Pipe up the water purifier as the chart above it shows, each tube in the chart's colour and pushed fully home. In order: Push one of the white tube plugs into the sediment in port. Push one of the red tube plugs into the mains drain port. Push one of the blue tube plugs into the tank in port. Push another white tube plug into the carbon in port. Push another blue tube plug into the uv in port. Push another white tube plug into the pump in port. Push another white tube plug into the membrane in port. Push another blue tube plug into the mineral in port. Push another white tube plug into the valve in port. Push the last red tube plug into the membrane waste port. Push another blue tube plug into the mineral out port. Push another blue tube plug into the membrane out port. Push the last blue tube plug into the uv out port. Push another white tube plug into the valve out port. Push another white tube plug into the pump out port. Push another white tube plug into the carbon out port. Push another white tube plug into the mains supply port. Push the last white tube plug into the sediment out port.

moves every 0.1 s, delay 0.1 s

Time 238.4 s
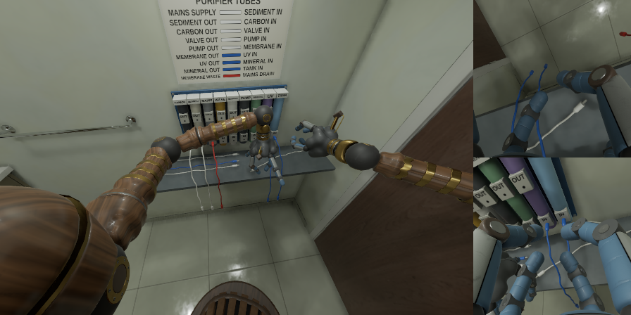C544 R573610396473536589545587478040t500470679i530500679m500530679r470500679e665571260 L532654384507598480415495447025t500522679i644500659m500478678r354500658e431603363 E515544

L492496512502467504500
L491498513502467504500
L491499512502467505500
L491499512502467505500e498499500
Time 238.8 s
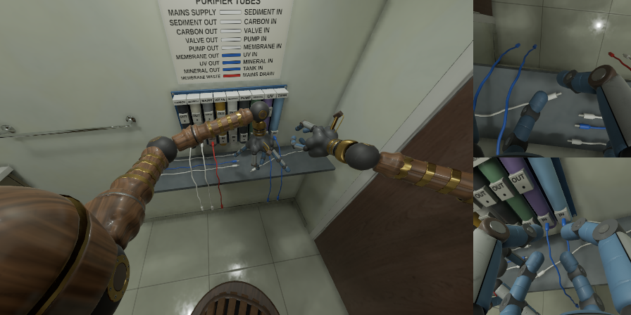C544 R573610396473536589545587478040t500470679i530500679m500530679r470500679e665571259 L529652391509599487453493412025t500522679i644500659m500478678r354500658e428603362 E515544

L492499512502467504500e498499500
L492499512502467504500
L491500512503467505500e502497501
L492500512503467505500e500483505
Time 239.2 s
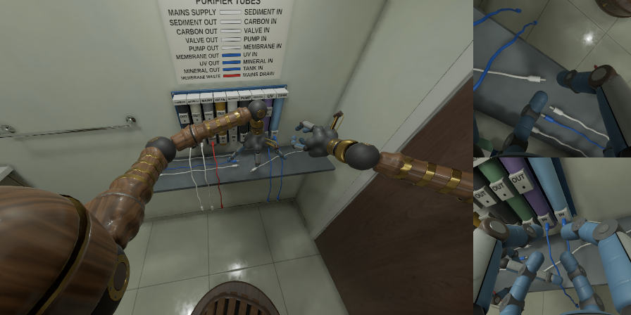C544 R573610396473536589545587478040t500470679i530500679m500530679r470500679e665571259 L526652397506600494504494400025t500522679i644500659m500478678r354500658e427603362 E515544

L492499512502470504500e501483505
L493498510502473504500e505492503
L495499507502480503500e505498501
L496499504501488502500
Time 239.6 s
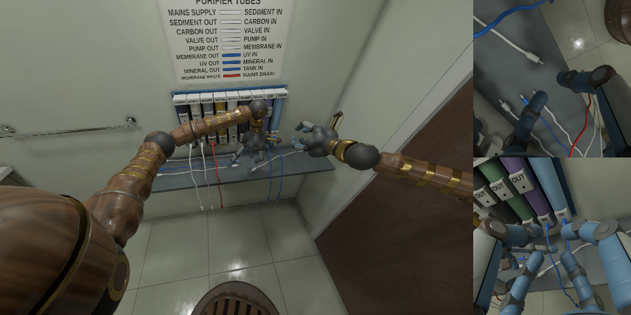C544 R573610396473536589545587478040t500470679i530500679m500530679r470500679e665571259 L523652402501600499547499412025t500522679i644500659m500478678r354500658e427598364 E515544

L497499501501494501500
hold
L499499499
hold
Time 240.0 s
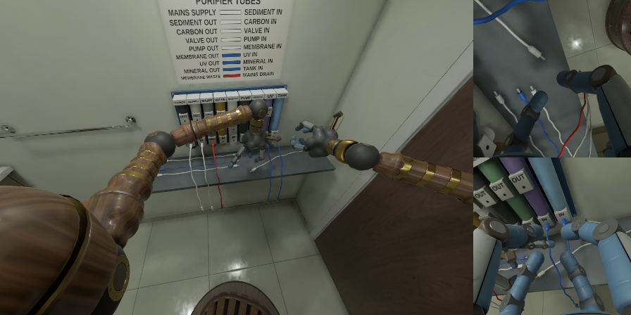C544 R573610396473536589545587478040t500470679i530500679m500530679r470500679e665571259 L522652403499600500554501416025t500522679i644500659m500478678r354500658e427598364 E515544

hold
hold
R498499499
hold
R498499499
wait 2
L500504501500499499500
L500509503500497499500
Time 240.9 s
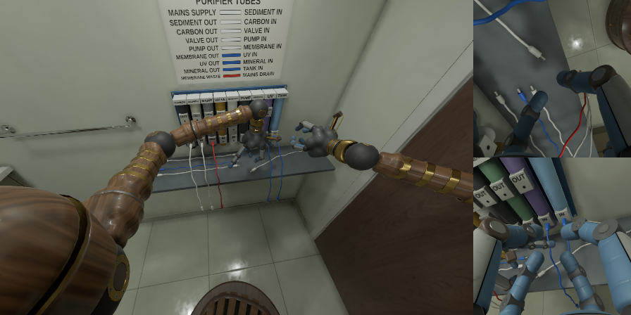C544 R572610396473536589545587478040t500470679i530500679m500530679r470500679e665571260 L522652403499600500554501416025t500522679i644500659m500478678r354500658e427598364 E515544

L500516506500495500500
L500522509500495500500
L500526509500497500500e507510498
L498526508500498500500e505509498
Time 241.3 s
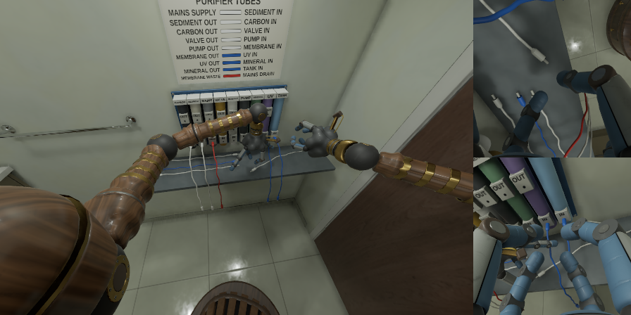C544 R572610396473536589545587478040t500470679i530500679m500530679r470500679e665571260 L523659406500600500559500419025t500522679i644500659m500478678r354500658e429601363 E515544

L497519505i502499498e503508498
L498512503i502499498
L498506501i502500497
hold
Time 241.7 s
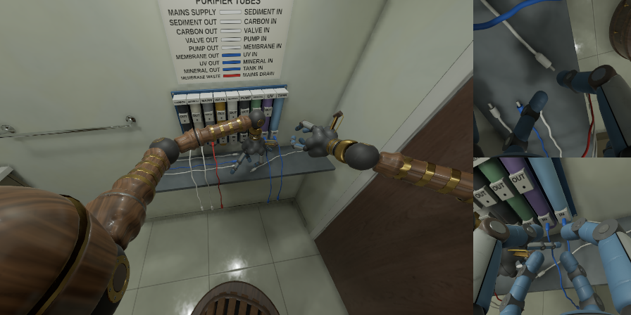C544 R572610396473536589545587478040t500470679i530500679m500530679r470500679e665571260 L523668409500600500560500420025t500522679i645500658m500478678r354500658e430604362 E515544

Li503500496
Li503500496
hold
Li504500495
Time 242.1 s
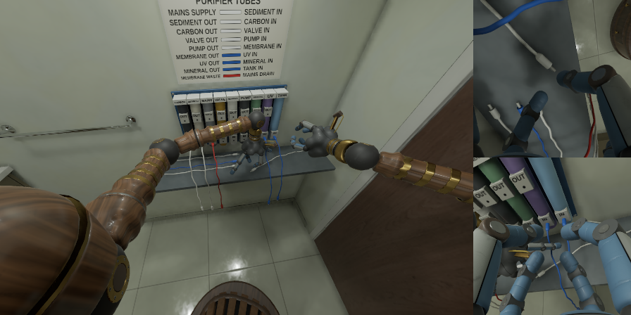C544 R572610396473536589545587478040t500470679i530500679m500530679r470500679e665571260 L523669409500600500560500420025t500522679i644500659m500478678r354500658e429605362 E515544

Li504499494
Li505499493
Li505499492
Li507500491
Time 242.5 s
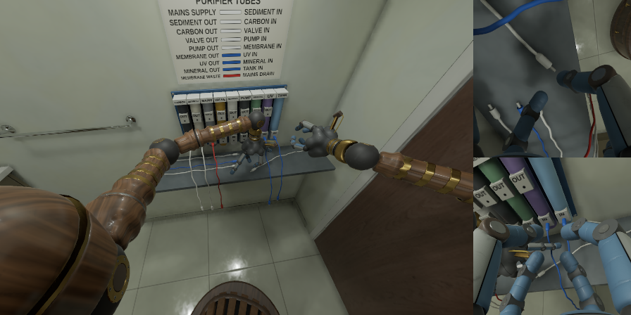C544 R572610396473536589545587478040t500470679i530500679m500530679r470500679e665571260 L523668409500600500560500420025t500522679i644500659m500478678r354500658e429605362 E515544

Li508500490
Li508499489
L500502500i508499489
L500507501i508499489
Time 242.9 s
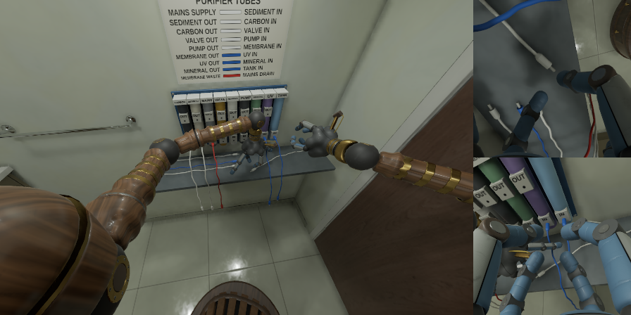C544 R572610396473536589545587478040t500470679i530500679m500530679r470500679e665571260 L523669409500600500560500420025t500522679i648501656m500478678r354500658e430605362 E515544

L501514501i508499489
L503521501i506499490
L504524501i505499492
L503523501i504499493e509507498
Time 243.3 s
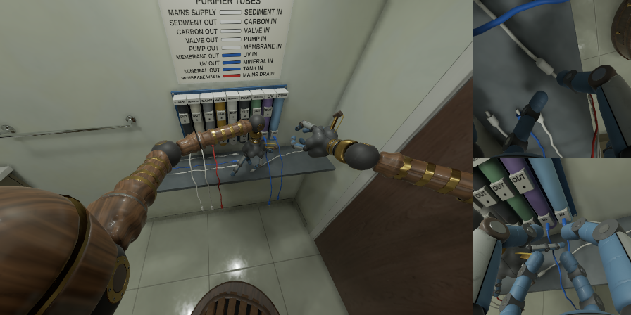C544 R572610396473536589545587478040t500470679i530500679m500530679r470500679e665571260 L524675410500600500560500420025t500522679i653500650m500478678r354500658e431608361 E515544

L501519501i503499494
L499515500i503500494
L499511499i502500494
L499507499i502500495
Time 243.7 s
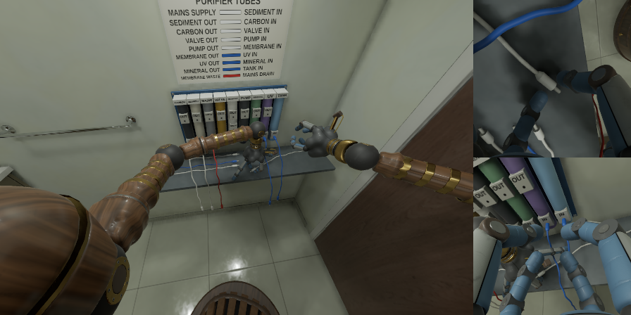C544 R572610396473536589545587478040t500470679i530500679m500530679r470500679e665571260 L525684410500600500560500420025t500522679i654499649m500478678r354500658e433611360 E515544

L499504499i502500495
Li502501495
Li502501495
Lt500501501i502501495
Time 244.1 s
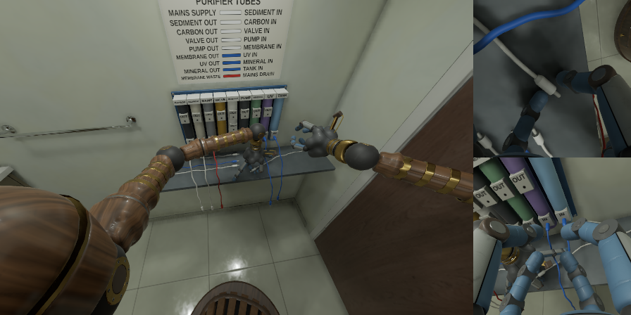C544 R573610396473536589545587478040t500470679i530500679m500530679r470500679e665571260 L525685411500600500560500420024t500522678i653499650m500478678r354500658e434612360 E515544

L498502500i502500495
Lt500499501i499500499m499501501
Lt500496501i496500504m500504501
Lt500495500i495500505
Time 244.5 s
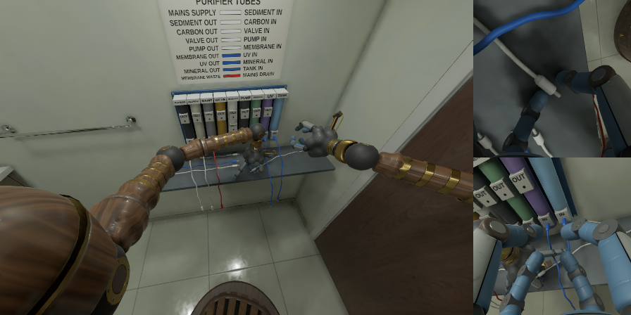C544 R573610396473536589545587478040t500470679i530500679m500530679r470500679e665571260 L525685411500600500560500420024t500521679i651500652m500478679r354500658e434612360 E515544

Lt500495500m500505500
Lt500495500m500505500
Lt500495500m500505500
Lt500497499m500504498
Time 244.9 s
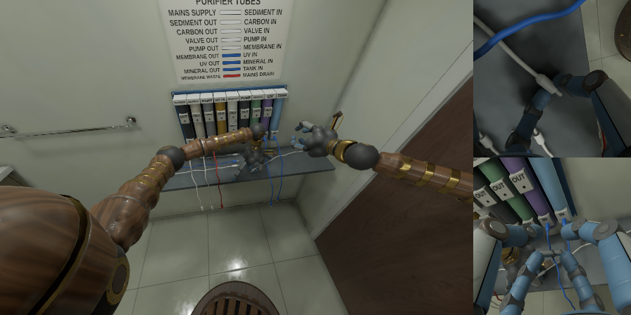C544 R573610396473536589545587478040t500470679i530500679m500530679r470500679e665571260 L525685411500600500560500420012t500515679i645500659m500484679r354500658e434612360 E515544

Lt500489494i499500501m500516491r503500502
Lt500482489i495500504m500527483r506500505
Lt500479487i492500507m500530480r508500506
Li492500507r508500506
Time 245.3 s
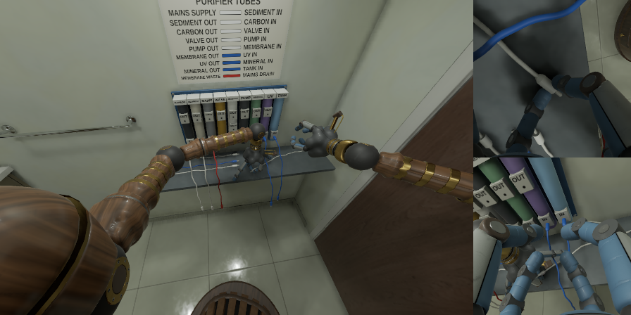C544 R573610396473536589545587478040t500470679i530500679m500530679r470500679e665571260 L525685411500600500560500420008t500513679i643500661m500485679r358500661e434612360 E515544

L498499499i492500506r508500506
L498495499i492500506r508500505
L499489499r508500505
L499484499r508500505
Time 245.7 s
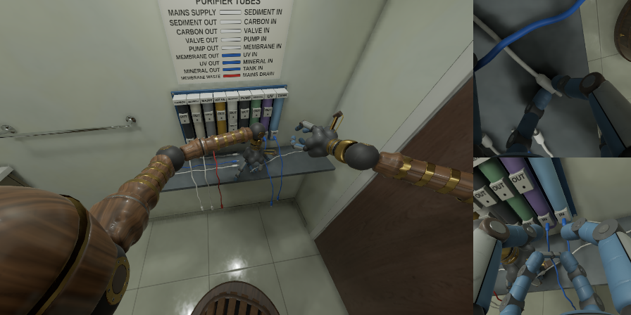C544 R572610396473536589545587478040t500470679i530500679m500530679r470500679e665571260 L525684411500600500560500420007t500512679i632500669m500486679r367500668e433612360 E515544

L499485499i499499501r508500505
L499489499r509500505
L499494500r508500504e502494502
hold
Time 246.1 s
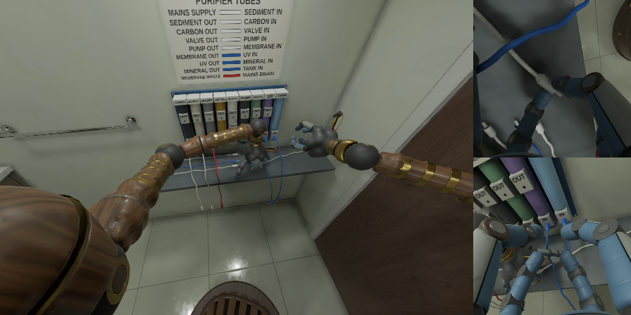C544 R572610396473536589545587478040t500470679i530500679m500530679r470500679e665571260 L525679410499600500560500420007t500512679i628501672m500486679r379500675e433609361 E515544

Lr504500502
hold
hold
hold
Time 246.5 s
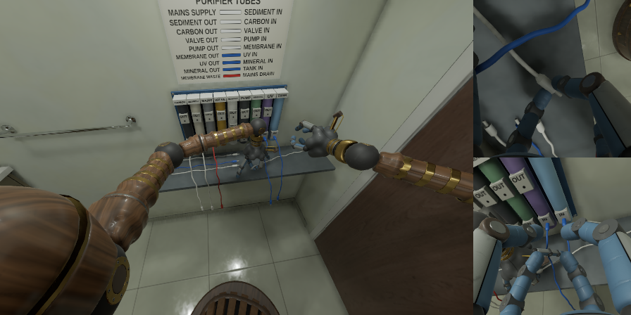C544 R572610396473536589545587478040t500470679i530500679m500530679r470500679e665571260 L525679410499600500560500420007t500512679i628501672m500486679r384500677e433609361 E515544

hold
hold
hold
L499498499
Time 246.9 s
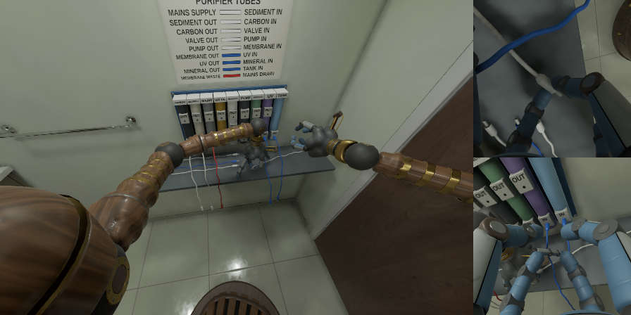C544 R572610396473536589545587478040t500470679i530500679m500530679r470500679e665571260 L525679410499600500560500420007t500512679i628501672m500486679r384500677e433609361 E515544

L499494498
L499489497
L499483496
L500477494501500499500
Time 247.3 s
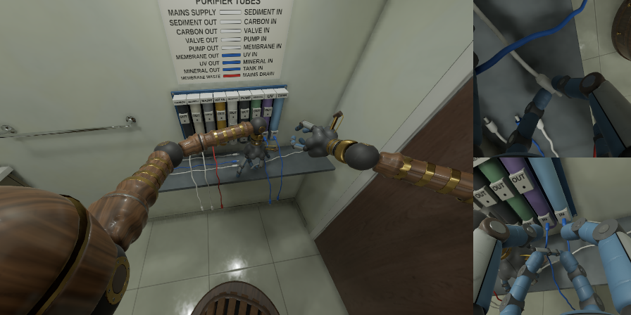C544 R572610396473536589545587478040t500470679i530500679m500530679r470500679e665571260 L525676410499600500560500420007t500512679i628501672m500486679r384500677e433608361 E515544

L500469491502501498500
L499461489503502497500e490487503
L498453487504503496500e485483503
L496447486506505495500e481482502
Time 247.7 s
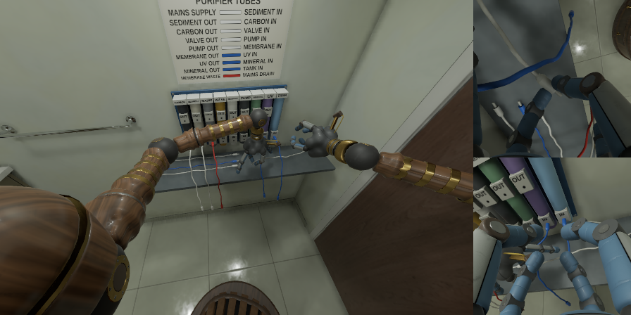C544 R572610396473536589545587478040t500470679i530500679m500530679r470500679e665571260 L525661406503600504558502419007t500512679i629500671m500486679r384500677e429604362 E515544

L494444484509507494500e478482501
L492443484511507494500e477480500
L490442484513508495500e476478499
L487442484515509496500e474478497
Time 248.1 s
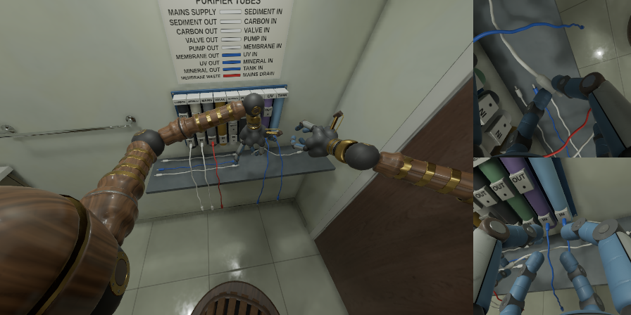C544 R572609396473536589545587478040t500470679i530500679m500530679r470500679e665571260 L523636400512597519550510414007t500512679i629500671m500486679r384500677e418595363 E515544

L485442485516509498500e476476497
L484443486517509499500e479472497
L483444487518508500500e479471496
L482444487519507501500e477470494
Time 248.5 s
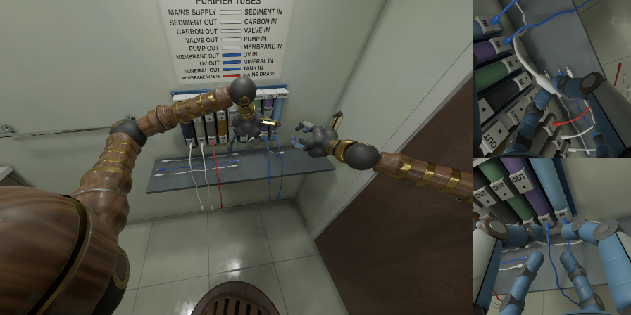C544 R573609396473536589545587478040t500470679i530500679m500530679r470500679e665571260 L517610395520589541538532413007t500512679i629500671m500486679r384500677e406583361 E515544

L483449488519508500500e478477492
L485458490520508498500e475487489
L488471492521509496500e470500485
L491481494523510495500e467512482
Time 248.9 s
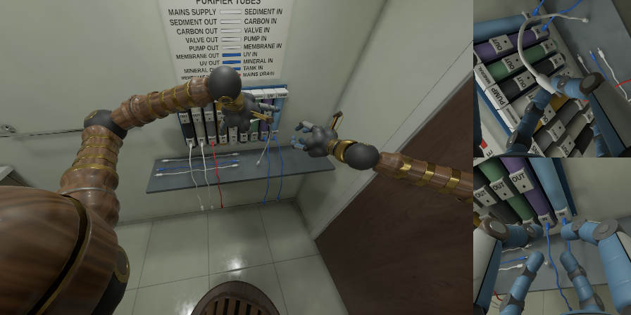C544 R573610396473536589545587478040t500470679i530500679m500530679r470500679e665572260 L510589391528572564529557423007t500512679i629500671m500486679r384500677e395574358 E515544

L494496497524511493500e464535477
R498499499 L497507499524512490500e462555469
R496497497500500501500 L499516501524513489500e463569459
R493496493500500502500 L501523501523513489500e468579450
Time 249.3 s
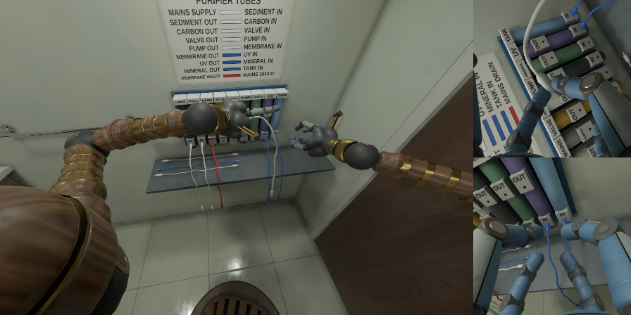C544 R572609396473536589545587478040t500470679i530500679m500530679r470500679e665571260 L509587391547541578526578443007t500512679i629500671m501486678r384500677e380585348 E515544

R490494490500499503500 L503524501522512489500e477581445
R486492487499499504500 L503523501521511489500m497529480e484576441
R484491485499499505500 L503523502519511489500
R482490483499499506500 L503522502518511490500
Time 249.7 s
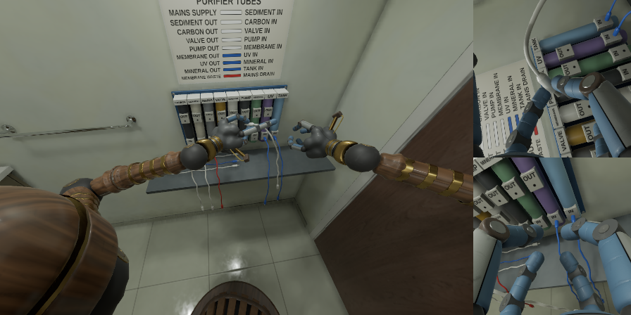C544 R567607392470536589540589478040t500470679i530500679m500530679r470500679e665572259 L511595392564506576531589466007t500512679i629500671m502486678r384500677e368618325 E515544

R481490483499499506500 L503522502517510491500e508554452
R480489482499499506500 L503521503516509492500
R480490483499498506500 L503521503516509492500
R481491485499498506500 L504519503516509492500
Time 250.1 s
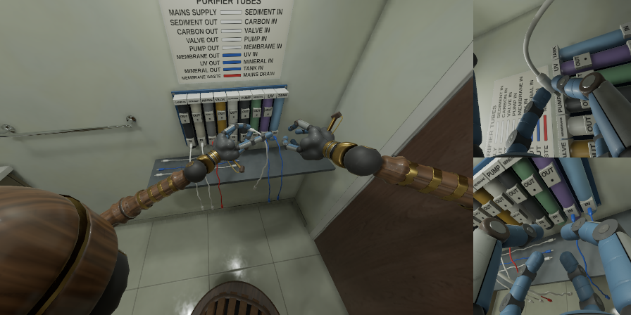C544 R558602384465534587532592477040t500470679i530500679m500530679r470500679e665574259 L513603393574479564540590485007t500512679i629500671m501486678r384500677e371643303 E515544

R481492486499499506500 L504519502515509493500
R481493487499499506500 L504518502515509493500t501480487m496529480e545537479
R477498490499498507500 L504518503516510492500e545528491
R474502493499498508500 L504519504518510491500e541519505
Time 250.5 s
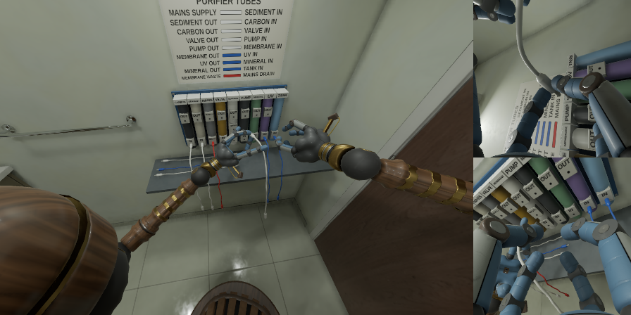C544 R550599379461532586524594476040t500470679i530500679m500530679r470500679e665578261 L515611394578456546549587500007t500512679i629500671m501486678r384500677e389664288 E515544

R471509500499498508500 L503518504517509491500e534511514
R471516507498498509500 L502515502514508492500
R474518509498498508500 L502510501510506494500
R478515508499499507500 L501506500507504496500
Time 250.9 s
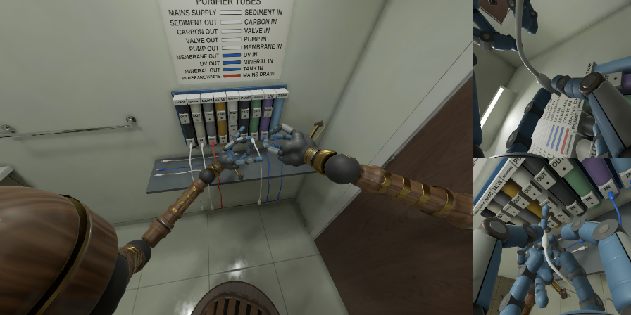C544 R537605380454529584512596474040t500470679i530500679m500530679r470500679e660592268 L516618395576439523560579513007t500512679i629500671m501486678r384500677e404670291 E515544

R483510505500499505500 L500502498504502498500
R489507503500499503500e491518506 L500500498
R495504501
hold
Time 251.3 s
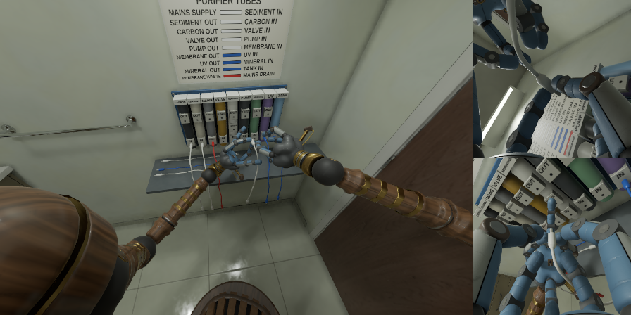C544 R531609383451526583506596473040t500470679i530500679m500530679r470500679e655603273 L516619395575436518562577515007t500512679i629500671m501486678r384500677e408670295 E515544

hold
hold
hold
hold
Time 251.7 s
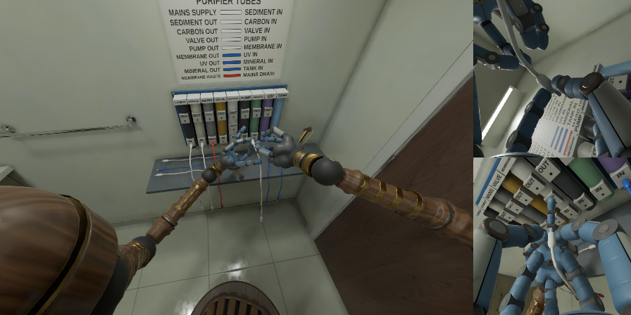C544 R531609383451526583506596473040t500470679i530500679m500530679r470500679e654604273 L516619395575436518562577515007t500512679i629500671m500486678r384500677e407670295 E515544

R500499499
hold
hold
R500499499 Lt501480487m496529480
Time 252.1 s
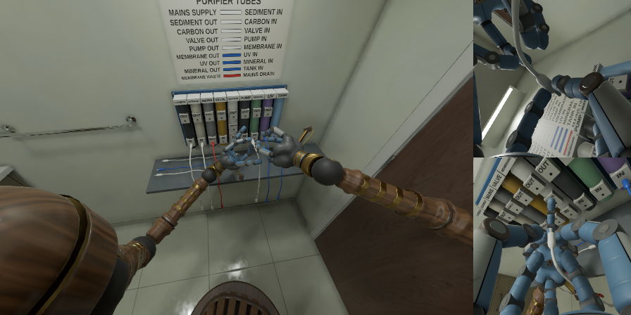C544 R531609383451526583506596473040t500470679i530500679m500530679r470500679e654604273 L516619395575436518562577515007t500512679i629500671m501486678r384500677e407670295 E515544

Lt501480487
Lt501480487
Lt501480487
Lt501480487
